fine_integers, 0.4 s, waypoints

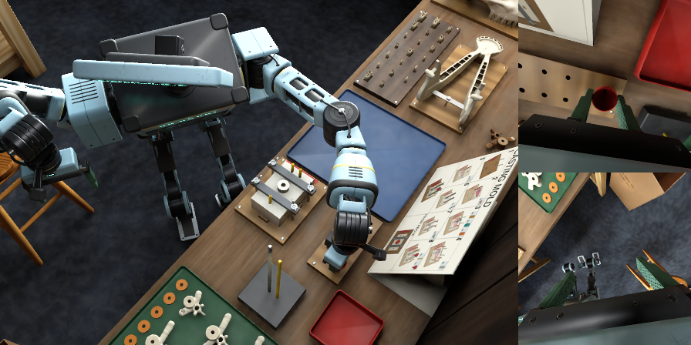R 380 -322 280, 0 0 -100, 0 -100 0, 110. L 680 262 60, 0 0 -100, 56 -83 0, 41. Base. Camera 1016 -54 1201, -50 16 -85, 32 95 -1
38007,-32238,27979,31411,-5,21,11000,67992,26227,6015,-30042,-9165,34,4054,0,0,0

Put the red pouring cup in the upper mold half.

38007,-32237,27973,31411,-5,17,11000,67935,26235,7356,-30033,-9181,26,2962,-10,-2,1
